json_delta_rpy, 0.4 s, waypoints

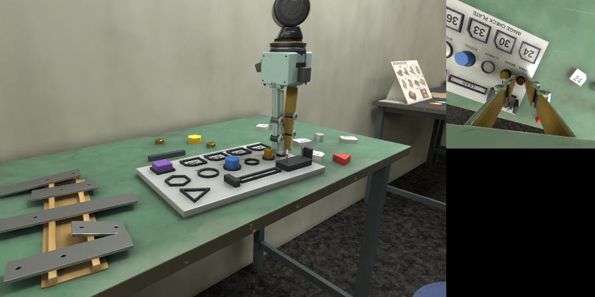R 554 -475 904, 0 0 -100, -98 -20 0, 33. Base. Camera 1178 78 1153, -58 -76 -31, -80 61 0

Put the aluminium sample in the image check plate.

{"arm": {"position": {"x": 0.0, "y": 0.1, "z": 6.1}}}
